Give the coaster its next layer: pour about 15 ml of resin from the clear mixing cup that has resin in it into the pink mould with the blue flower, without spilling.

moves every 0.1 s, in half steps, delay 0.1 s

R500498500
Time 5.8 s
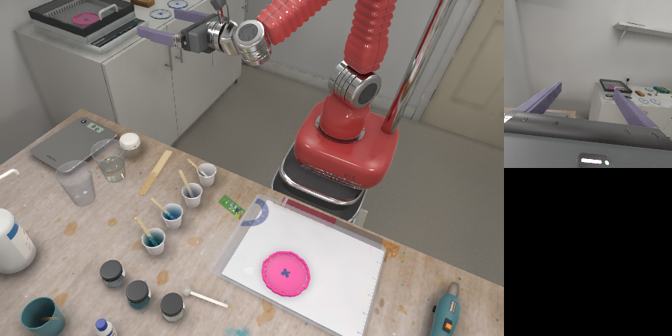C547 R450605476415512551551502586128

R500502498
R496510493499498496497
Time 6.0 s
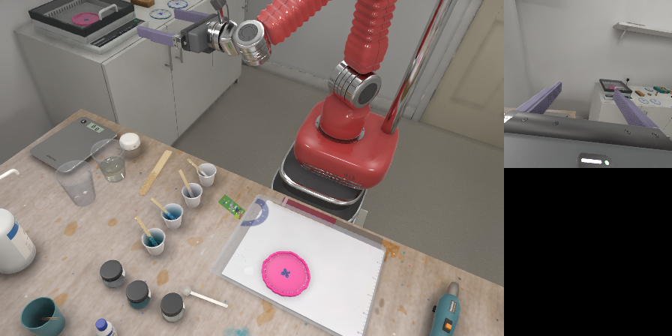C547 R450605476415512551551502586128

R491524484496494493500
R485538475496490491496
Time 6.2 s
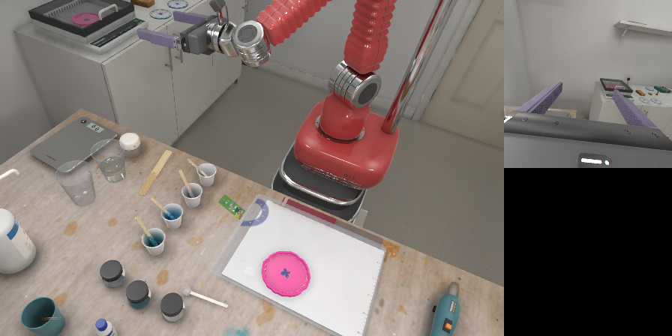C547 R450607475414514550550501586125

R478558464495486487500
R474574454494484481495
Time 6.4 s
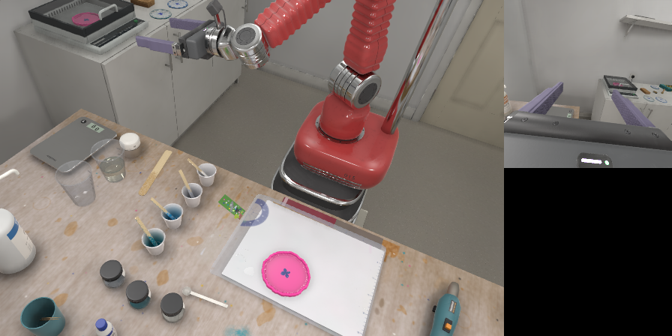C547 R448612472413518546547501588121

R473582446493482477500
R473588440491480475496
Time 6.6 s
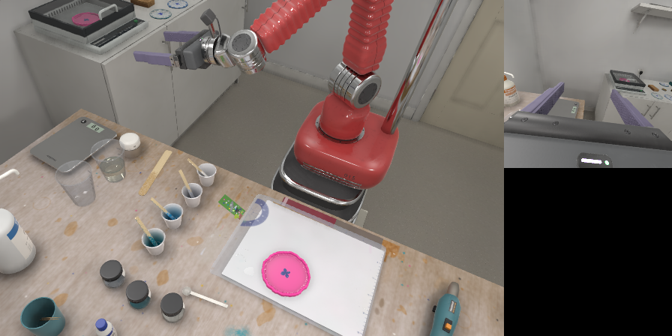C547 R445620467412525541542499591116

R473588438491478475500
R475590438493478475496
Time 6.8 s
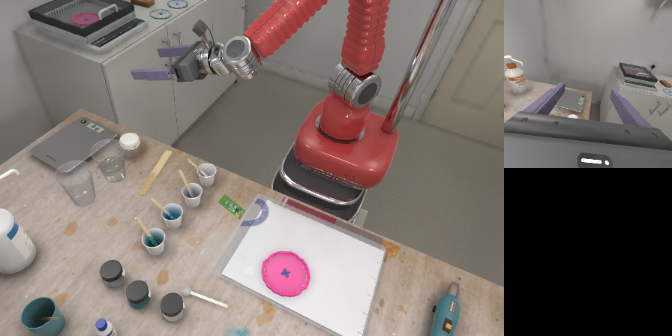C547 R442630460412534533535499594112

R477590437493478477500
R477588437493478477496
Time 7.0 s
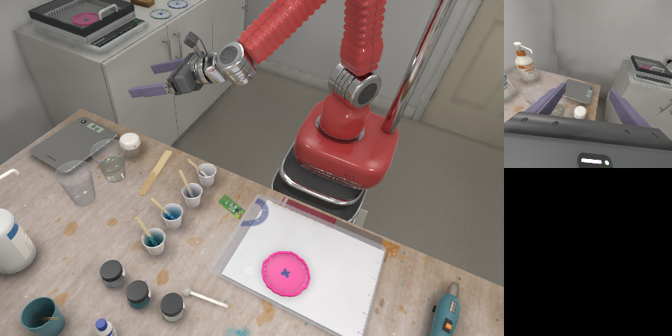C547 R439639454413542526528498596108

R477588439495480476500
R477588439495480476497
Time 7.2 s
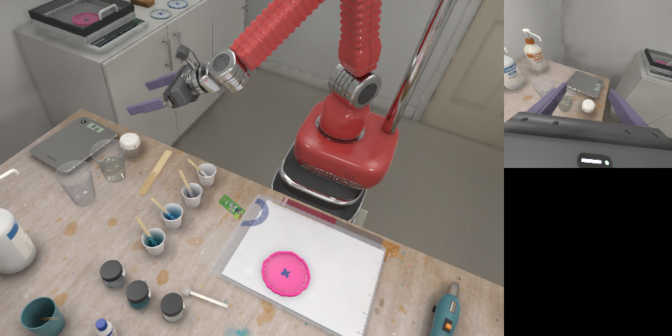C547 R437649447415550518520499598104

R474588444494482479500
R470584453494484483500
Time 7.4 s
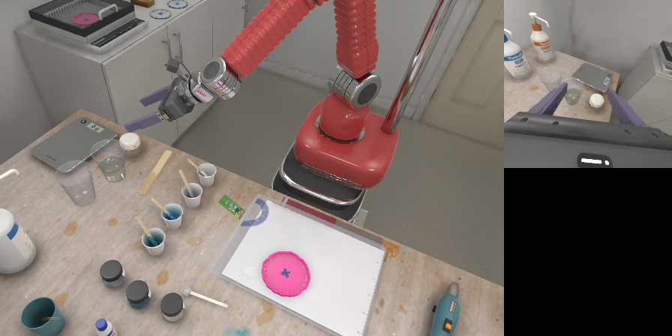C547 R434658441419557512514499599101

R470576465497488486500
R471562477498492490500
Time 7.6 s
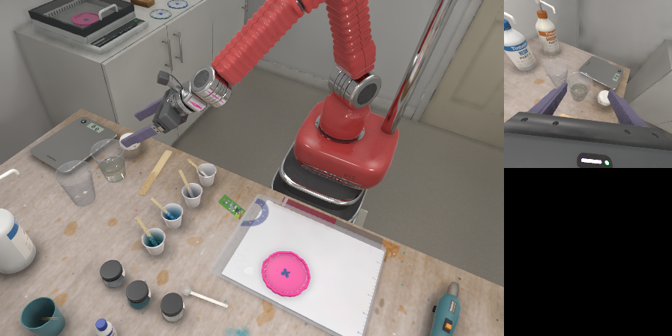C547 R431667436422562507509499600101

R475542489
R481524496
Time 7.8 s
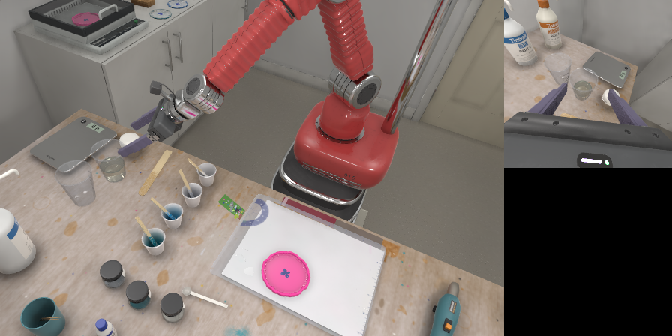C547 R428674434424564505507500600101

R490510500
hold
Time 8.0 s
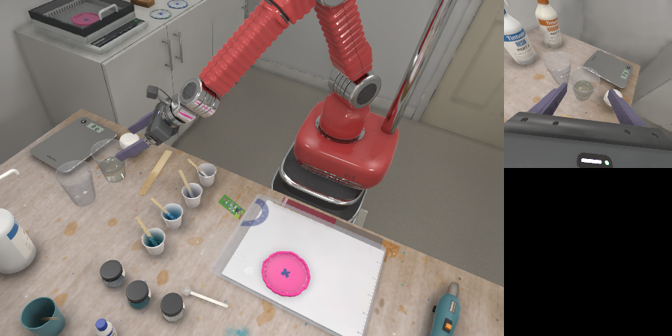C547 R426676434424564505506500600101

hold
hold
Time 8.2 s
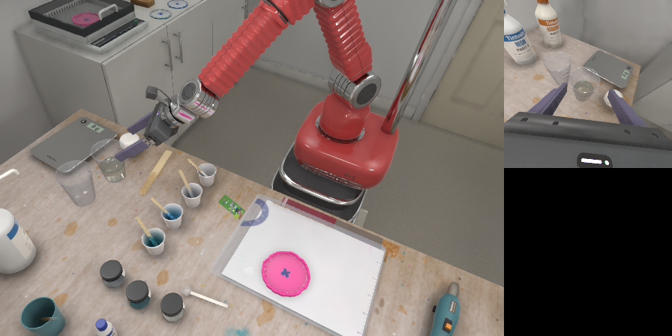C547 R426676434423564505506500600101

hold
hold
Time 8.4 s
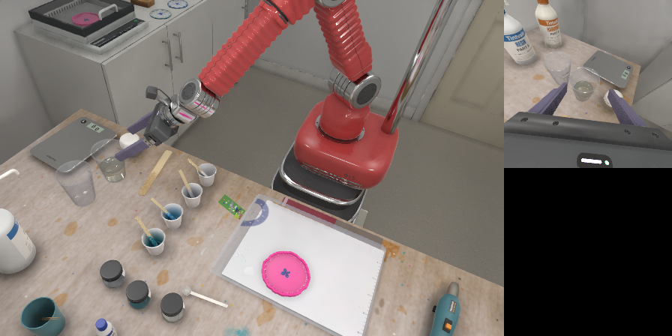C547 R426676434423564505506500600101

R500496502
hold
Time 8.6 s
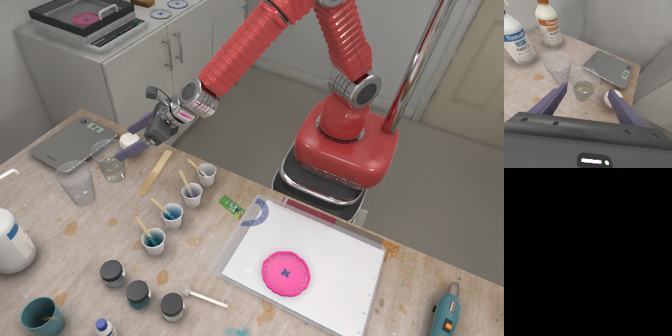C547 R426676434423564505506500600101

hold
R500498500
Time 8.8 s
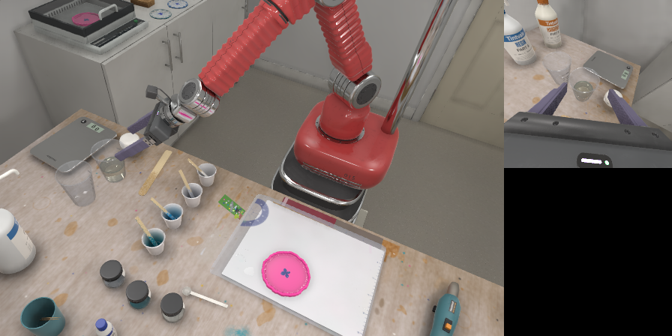C547 R426676434423564505506500600101

R496506499
R489516496
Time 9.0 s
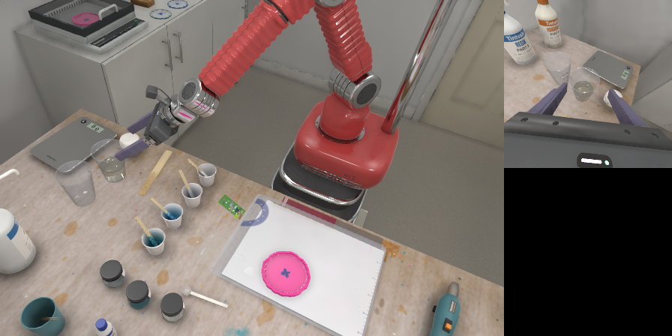C547 R426676434423564505506500600101

R478536494
R466548493
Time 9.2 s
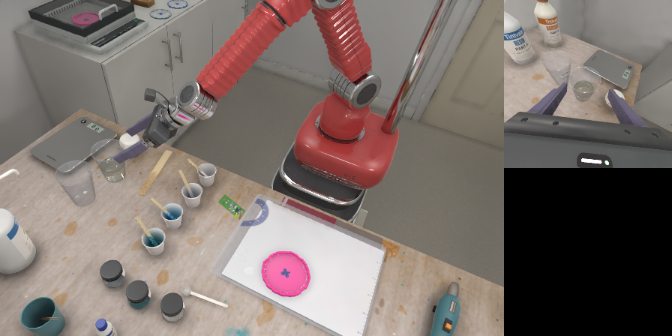C547 R424678434423564505506500600101

R458556494
R454552495
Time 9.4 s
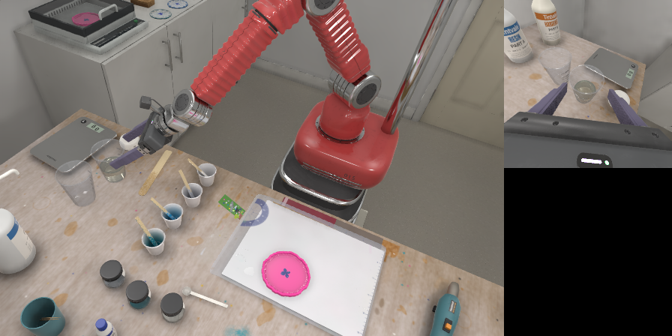C547 R420684433424564505506500600101

R457544499
R462532502
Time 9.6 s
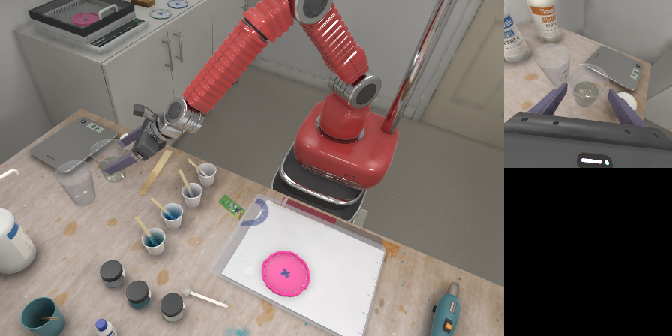C547 R416690433424564505506500600101

R472518502
R484512501
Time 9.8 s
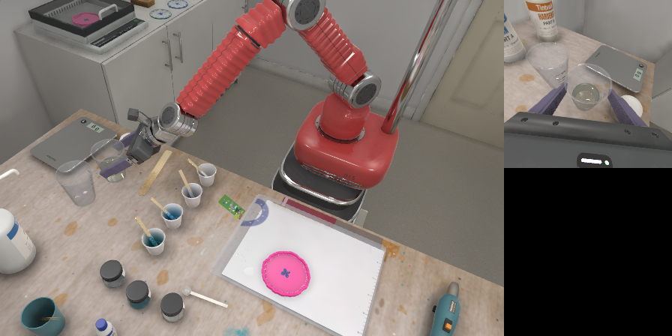C547 R412693433424564505507500600101

hold
R498500500
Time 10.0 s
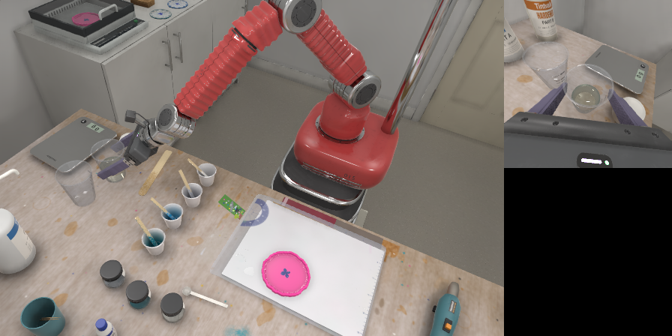C547 R411695433424564505506500600101

hold
R500498500500500500496
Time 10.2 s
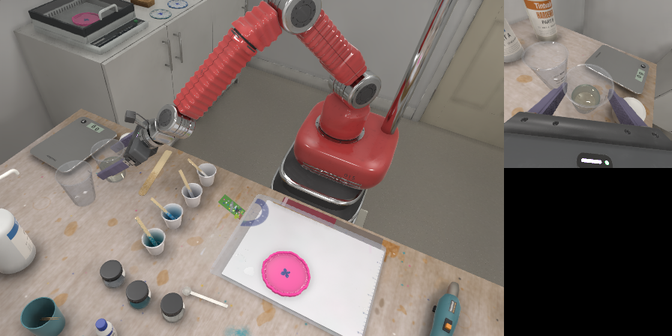C547 R410695433423564505506500600101

hold
hold
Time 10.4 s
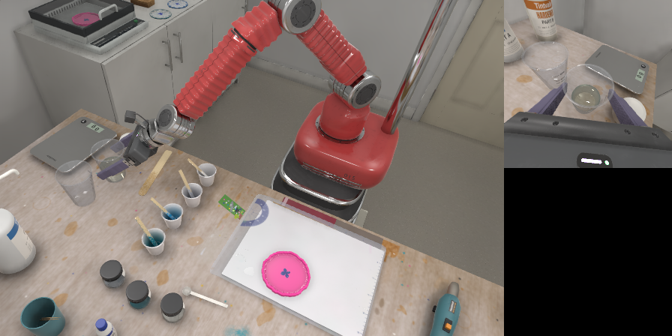C547 R410695433423564505506500600101

hold
R500496502500500500496
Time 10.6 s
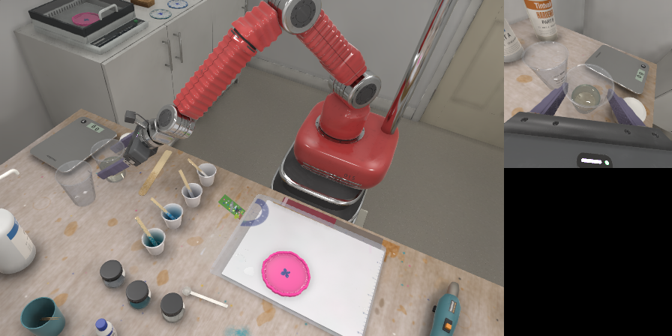C547 R410695433423564505506500600097

hold
R500498500500500500496
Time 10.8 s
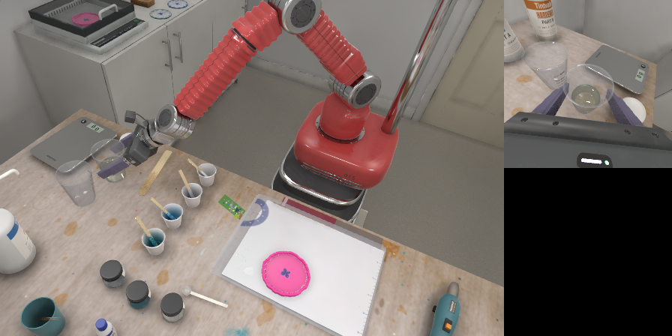C547 R410694433423564505506500600093

R500498500
R500498500500500500496
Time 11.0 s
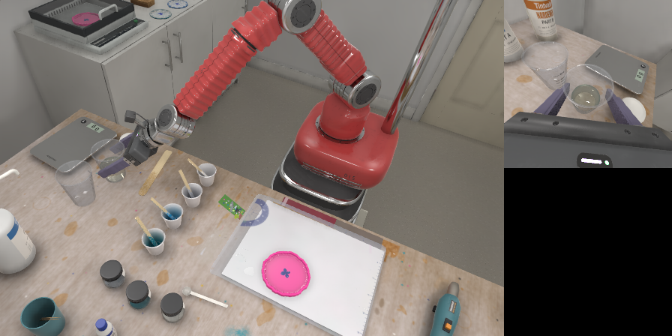C547 R410695433423564505506500600089

hold
R500498500500500500496
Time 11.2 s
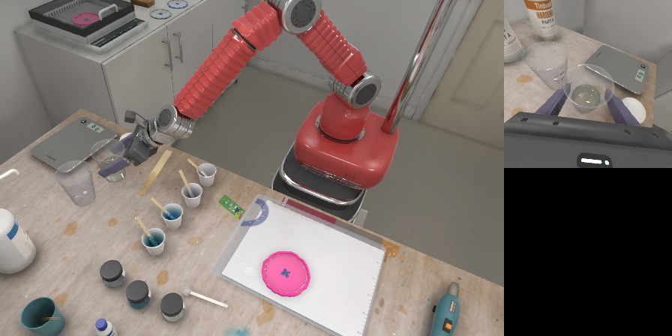C547 R410695433423564505506500600085

hold
R500498502500500500496
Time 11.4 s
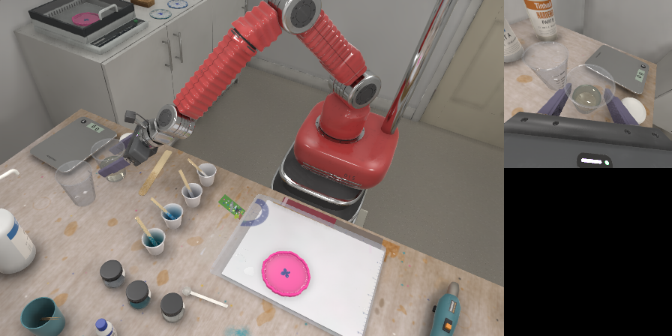C547 R410695433423564505506500600081

hold
R500498502500500500496
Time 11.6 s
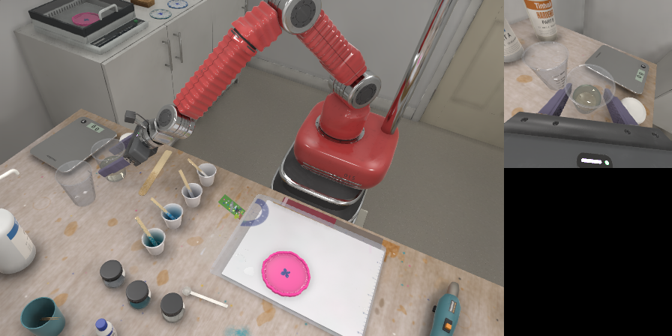C547 R410695433423564505506500600079

hold
R500498500500500500496
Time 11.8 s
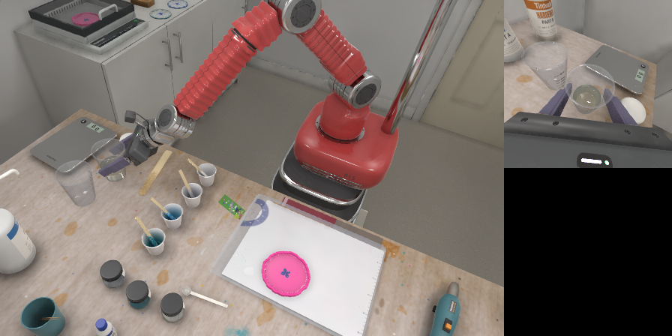C547 R410695433423564505506500600078

R500498500500500500506
R500498500500500500506
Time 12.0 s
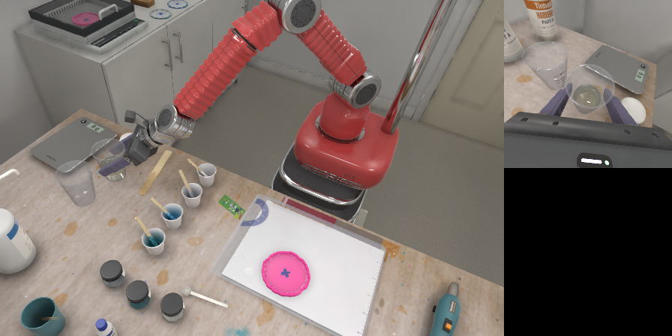C547 R410695433423564505506500600078

hold
R500498500500500500506
